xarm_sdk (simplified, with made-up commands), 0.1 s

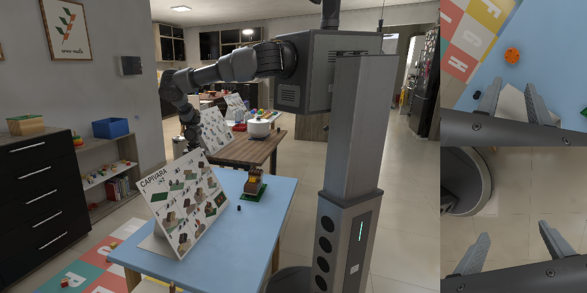R 241 -380 141, 0 0 -100, 78 -63 0, 74. L 469 392 107, 0 0 -100, -45 -89 0, 35. Base. Camera -670 797 619, 86 -41 -30, -44 -90 -3
right.set_servo_cartesian([240.8, -380.3, 141.5, -179.9, -0.1, 51.1])
right.set_gripper_position(575)
left.set_servo_cartesian([469.1, 391.6, 106.6, 180.0, 0.2, -27.0])
left.set_gripper_position(273)
base.move(0.0, 0.0, 0.0)

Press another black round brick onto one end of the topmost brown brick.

right.set_servo_cartesian([240.6, -380.1, 141.6, -179.9, 0.0, 51.1])
left.set_servo_cartesian([456.3, 442.5, 95.9, 180.2, 0.1, -23.0])
base.move(0.2, 0.0, 0.0)
